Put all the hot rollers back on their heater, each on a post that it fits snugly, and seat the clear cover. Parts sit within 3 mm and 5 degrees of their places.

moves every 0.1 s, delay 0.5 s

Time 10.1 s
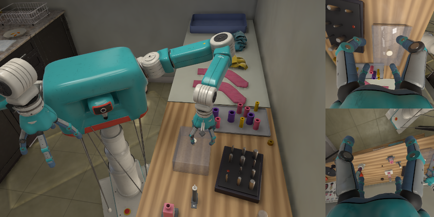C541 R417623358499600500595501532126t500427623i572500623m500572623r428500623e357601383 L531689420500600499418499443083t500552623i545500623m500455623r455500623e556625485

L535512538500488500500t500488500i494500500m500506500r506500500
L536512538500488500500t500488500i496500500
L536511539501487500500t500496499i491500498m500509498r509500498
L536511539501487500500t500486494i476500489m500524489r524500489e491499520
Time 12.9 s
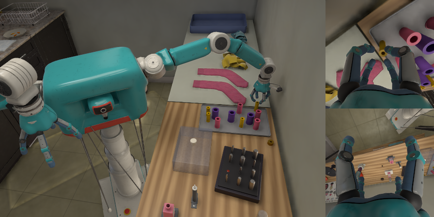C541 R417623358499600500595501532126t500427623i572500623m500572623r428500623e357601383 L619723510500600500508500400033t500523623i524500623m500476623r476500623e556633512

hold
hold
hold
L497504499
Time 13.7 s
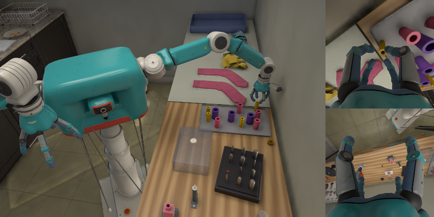C541 R417623358499600500595501532126t500427623i572500623m500572623r428500623e357601383 L618723510500600500508500400033t500523623i524500623m500476623r476500623e556633513

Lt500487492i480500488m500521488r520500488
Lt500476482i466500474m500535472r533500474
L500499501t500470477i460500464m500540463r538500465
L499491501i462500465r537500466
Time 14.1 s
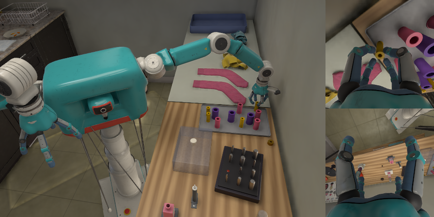C541 R417623358499600500595501532126t500427623i572500623m500572623r428500623e357601383 L617728509499600500508500400022t500517623i519500623m500481623r481500623e556634512

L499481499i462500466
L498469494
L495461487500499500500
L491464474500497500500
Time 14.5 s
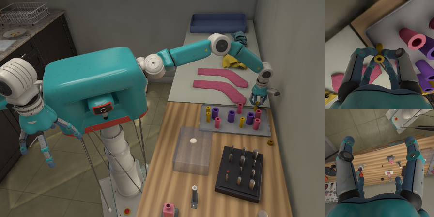C541 R417623358499600500595501532126t500427623i572500623m500572623r428500623e357601383 L617729509500600500508500400014t500513621i515500621m500485622r486500621e556635511

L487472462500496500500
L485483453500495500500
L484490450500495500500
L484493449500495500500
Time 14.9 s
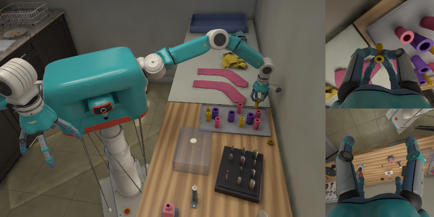C541 R417623358499600500595501532126t500427623i572500623m500572623r428500623e357601383 L616720507500600500508500400014t500513621i514500621m500485621r487500621e555631514

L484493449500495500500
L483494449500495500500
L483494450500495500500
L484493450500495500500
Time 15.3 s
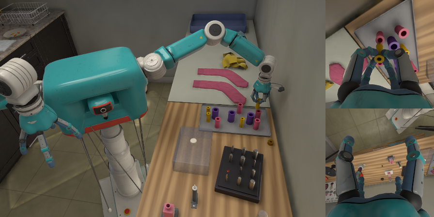C541 R417623358499600500595501532126t500427623i572500623m500572623r428500623e357601383 L611710489500600500514500401014t500513621i514500621m500485621r487500621e551625519

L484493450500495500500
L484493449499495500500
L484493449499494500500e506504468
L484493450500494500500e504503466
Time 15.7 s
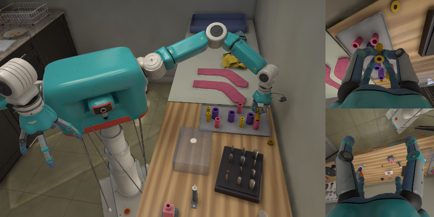C541 R417623358499600500595501532126t500427623i572500623m500572623r428500623e357601383 L603707467500600501521501402014t500513621i514500621m500485621r487500621e553626514

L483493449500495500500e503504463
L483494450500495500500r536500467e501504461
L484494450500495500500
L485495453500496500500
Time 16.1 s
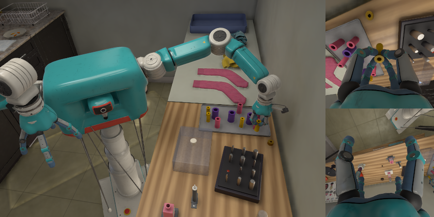C541 R417623358499600500595501532126t500427623i572500623m500572623r428500623e357601383 L596705445500600500529500404014t500513621i514500621m500485621r487500621e556629504

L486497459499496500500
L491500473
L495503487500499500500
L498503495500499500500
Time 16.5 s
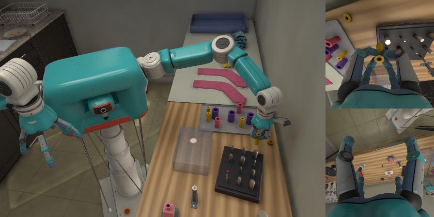C541 R417623358499600500595501532126t500427623i572500623m500572623r428500623e357601383 L589702423500600501536501407014t500513621i514500621m500485621r487500621e558630488

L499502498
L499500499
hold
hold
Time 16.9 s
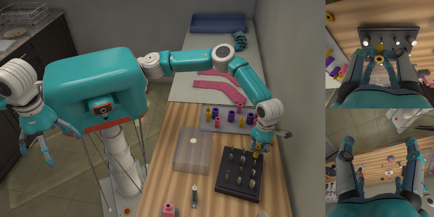C541 R417623358499600500595501532126t500427623i572500623m500572623r428500623e357601383 L584702408500600500541500409014t500513621i514500621m500485621r487500621e556632474

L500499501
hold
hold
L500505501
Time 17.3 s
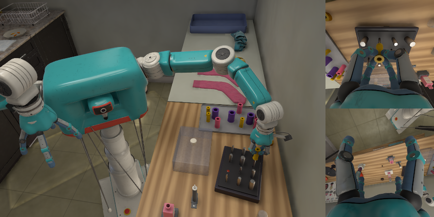C541 R417623358499600500595501532126t500427623i572500623m500572623r428500623e357601383 L584703406500600500542500409014t500513621i514500621m500485621r487500621e556633472

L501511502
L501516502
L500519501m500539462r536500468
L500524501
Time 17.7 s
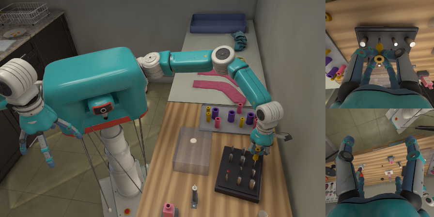C541 R417623358499600500595501532126t500427623i572500623m500572623r428500623e357601383 L584703406500600500542500409014t500513621i514500621m500485621r487500621e556633472

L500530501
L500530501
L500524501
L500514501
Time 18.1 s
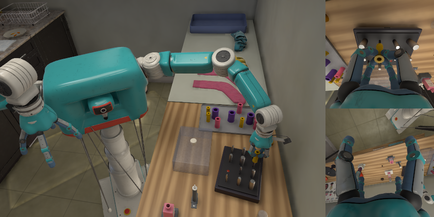C541 R417623358499600500595501532126t500427623i572500623m500572623r428500623e357601383 L584709407500600500542500409014t500513621i514500621m500485621r487500621e556635471

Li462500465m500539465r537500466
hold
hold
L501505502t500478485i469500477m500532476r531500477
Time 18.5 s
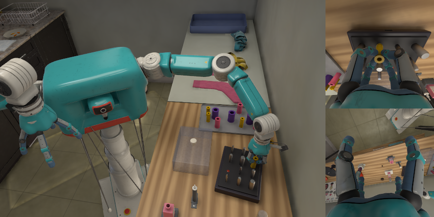C541 R417623358499600500595501532126t500427623i572500623m500572623r428500623e357601383 L584719406499600500542500409013t500513621i514500621m500485621r487500621e556641469

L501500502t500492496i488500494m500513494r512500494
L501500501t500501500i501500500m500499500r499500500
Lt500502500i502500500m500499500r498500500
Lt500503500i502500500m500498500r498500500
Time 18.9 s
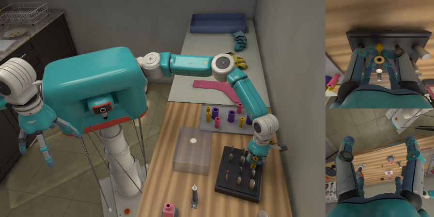C541 R416623359499600500595501532126t500427623i572500623m500572623r428500623e357601383 L584719406500600499542500409013t500512621i514500621m500485621r487500621e556641469

L500499501t500504500i503500500m500497500r497500500
L500492501t500508501i507500501m500493501r493500501
L500483502m500492501r491500501
L502477509500503500500t500506501i506500501m500495501r494500501
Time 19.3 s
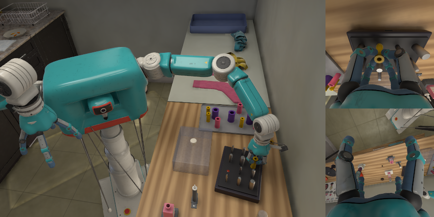C541 R417623358499600500595501532126t500427623i572500623m500572623r428500623e357601383 L584719406500600500542500409017t500514622i516500622m500484622r485500621e556641469

L505476518500506500500t500505501i505500501m500495501r494500501
L510486532500510500500i504500501
L514497544500514500500t500503500m500497500
L516504550500517500500i502500500
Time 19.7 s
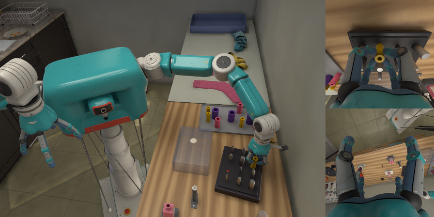C541 R417623358499600500595501532126t500427623i572500623m500572623r428500623e357601383 L584717407500600500542501409027t500520622i520500622m500479622r480500622e556641469

L517506551500517500500
L516507551500517500500i501500500
L516507551500517500500
L516507550500517500500
